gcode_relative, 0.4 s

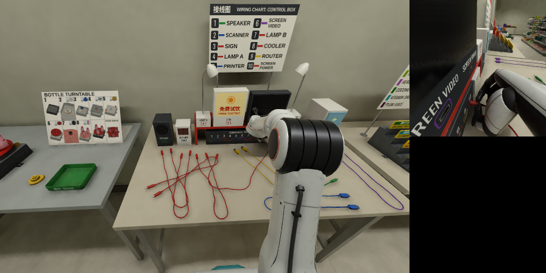R 748 -254 34, 54 -3 -84, -6 -100 0, 0, tips 20 51 154, 26 79 157, 9 64 89, -14 61 80, -31 59 73. Base. Head -3 37. Camera 29 151 622, 80 -4 -60, -5 -100 0

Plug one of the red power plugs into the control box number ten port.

G91 G1 X0.0 Y0.0 Z0.0 A0.0 B0.0 C0.0 S12.4
M100 (thumb) 2.1 -8.1 0.1
M100 (index) -1.1 8.9 -1.0
M100 (middle) 0.0 -1.1 8.0
M100 (ring) 0.2 -4.4 5.4
M100 (little) 0.4 -3.2 4.1
